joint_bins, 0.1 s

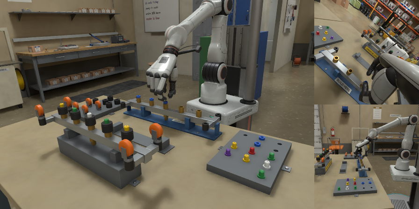R joints -9 -14 128 10 33 -35, 526 128 108, 4 2 -100, 92 38 4, 15, tips 25 41 155, 24 93 157, 9 61 105, -14 58 92, -30 55 85. Torso joints 404. Base. Camera 1085 815 402, -56 -76 -33, -79 61 -5

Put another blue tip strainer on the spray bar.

119 128 127 109 127 157 28 128 128 128 128 128 128 128 128 128 128 127 128 128 128 128 128 128 128 128
